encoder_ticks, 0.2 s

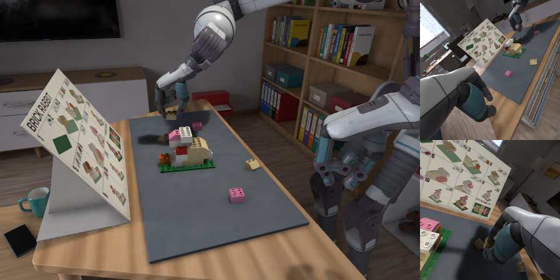R joints 87 51 -88 113 29 -81 94, 699 -211 109, 3 -2 -100, 92 -39 4, 13, tips 21 34 153, 23 80 154, 9 55 79. L joints 65 90 -65 131 64 -38 17, 510 347 178, 0 0 -100, -85 53 0, 4, tips 22 -40 153, 24 -75 155, 9 -54 93. Torso joints 485. Camera 864 662 471, -29 -84 -47, -95 32 1
3043,2623,1045,3339,2375,1126,3114,13,21,34,153,23,80,154,9,55,79,2792,3067,1305,3535,2779,1619,2245,4,22,-40,153,24,-75,155,9,-54,93,485

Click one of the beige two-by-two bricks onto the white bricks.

3062,2583,1042,3355,2387,1110,3100,0,23,55,147,26,62,149,9,55,79,2793,3068,1305,3535,2779,1620,2245,3,22,-40,153,24,-75,155,9,-54,93,485
